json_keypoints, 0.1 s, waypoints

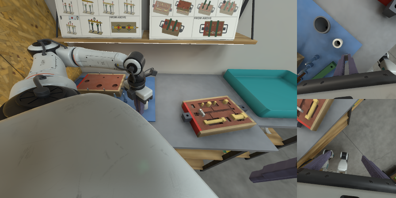R 346 -138 167, 0 0 -100, 0 -100 0, 128. L 277 342 57, 0 0 -100, 15 -99 0, 13. Base. Head 52 46. Camera 119 64 469, 43 55 -71, 79 -61 0
{"right": {"points": [345.7, -138.5, 286.7, 345.7, -64.3, 166.9, 345.7, -212.3, 166.6]}, "left": {"points": [276.8, 342.4, 177.1, 279.7, 325.9, 57.1, 274.7, 358.7, 57.1]}, "base": [0.0, 0.0, 0.000], "head": [0.914, 0.796]}

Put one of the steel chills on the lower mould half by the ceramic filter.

{"right": {"points": [346.2, -138.6, 286.5, 346.2, -64.4, 166.6, 346.3, -212.4, 166.3]}, "left": {"points": [328.7, 312.9, 210.3, 332.4, 303.3, 90.4, 325.8, 322.2, 90.3]}, "base": [0.0, -0.1, 0.000], "head": [0.905, 0.797]}
